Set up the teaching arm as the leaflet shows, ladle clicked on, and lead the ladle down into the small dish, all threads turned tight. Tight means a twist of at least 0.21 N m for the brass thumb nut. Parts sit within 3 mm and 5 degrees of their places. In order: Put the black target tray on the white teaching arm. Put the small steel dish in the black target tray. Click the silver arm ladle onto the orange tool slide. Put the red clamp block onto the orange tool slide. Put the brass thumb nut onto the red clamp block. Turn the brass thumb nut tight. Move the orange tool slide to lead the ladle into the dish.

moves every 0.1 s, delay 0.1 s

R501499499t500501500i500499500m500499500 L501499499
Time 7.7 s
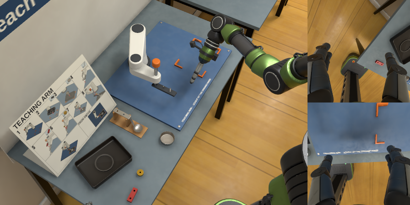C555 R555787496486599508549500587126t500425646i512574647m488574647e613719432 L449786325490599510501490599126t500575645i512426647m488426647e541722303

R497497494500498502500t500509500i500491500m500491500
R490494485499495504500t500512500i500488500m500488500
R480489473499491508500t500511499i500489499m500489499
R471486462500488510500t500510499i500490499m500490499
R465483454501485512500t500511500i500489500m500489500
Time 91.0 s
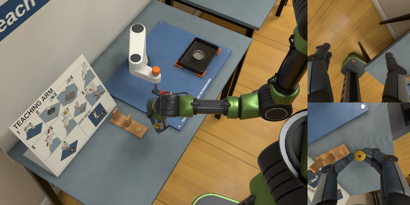C555 R508797434499600501563501422019t500482645i512519646m488517646e602724409 L439783301488599508481490598126t500575645i512426647m488426647e533719298

R529477558502509506500
R527478558501510503500
R524479559500509500500
R518482558499506496500
R512487555498502494500
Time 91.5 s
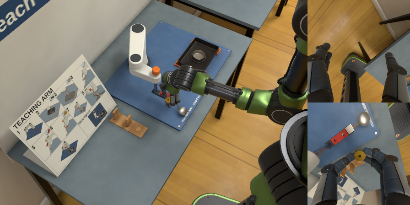C555 R519788459493600502552505415019t500482645i512519646m488517646e610724405 L439783301488599508481490598126t500575645i512426647m488426647e533719298

R506499539498500494500
R503509522499499496500
R502511507
hold
hold
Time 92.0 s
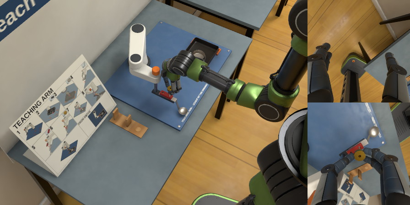C555 R521789472499600499552500415019t500482645i512519646m488517646e602724409 L438783301488599508481490598126t500575645i512426647m488426647e533719298

hold
hold
hold
hold
hold
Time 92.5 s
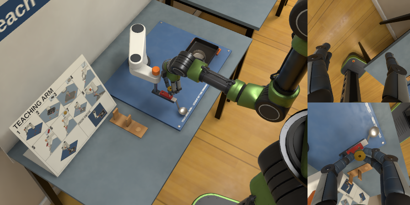C555 R521789472499600500552500415019t500482645i512519646m488517646e602724409 L439783301488599508481490598126t500575645i512426647m488426647e533719298

hold
R501509501
R502517502500500499500
R502521502
R501518501
R501513500
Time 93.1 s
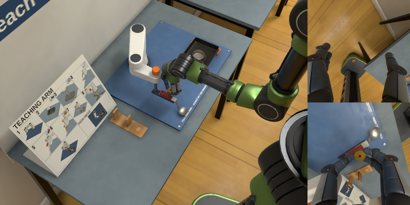C555 R521793472500600500552500415019t500482645i512519646m488517646e601724409 L439783301488599508481490598126t500575645i512426647m488426647e533719298

R501509499
R501505500
R501502500
hold
hold
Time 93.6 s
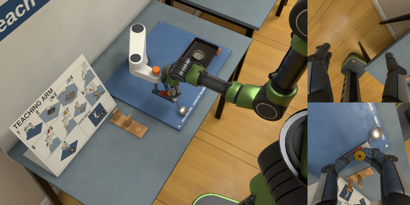C555 R521798472500600500552500415019t500482645i512519646m488517646e600724410 L439783301488599508481490598126t500575645i512426647m488426647e533719298

R501500500500518500500
R502500500500536500500
R501500500500553500500
R502500500501562500500
R501499500501567500500
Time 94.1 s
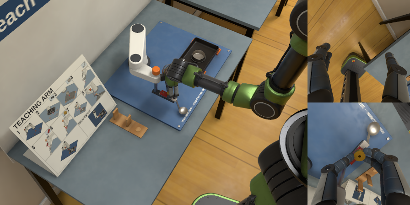C555 R521798472500600499521499402019t500482645i512518646m488517646e597724412 L439783301488599508481490598126t500575645i512426647m488426647e533719298

R501499499501568499500
R501499499500569499500
R501499499500569499500
R502499499500569499500
R502499500500564499500
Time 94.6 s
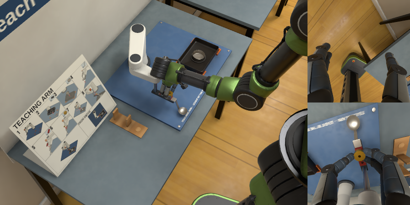C555 R521798472499600500428500430019t500482645i512518646m488517646e583722419 L439783301488599508481490598126t500575645i512426647m488426647e533719298

R502499500499545499500
R501499500499524499500
R501499500
hold
hold
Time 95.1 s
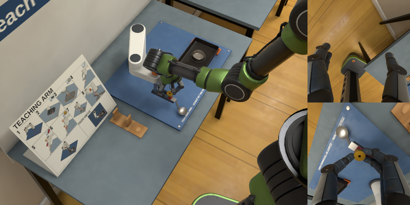C555 R522798472501600501401501483019t500482645i512518646m488517646e575719425 L439783301488599508481490598126t500575645i512426647m488426647e533719298

R501499500500498500500t500507498i500495499m500493498
R501499500500492500500t500502499i500498499m500498499
R501500500500475501500t500499500i500501500m500501500
R501500501499456501500t500498500i500502500m500502500
R501500500500443500500t500497500i500503500m500504500
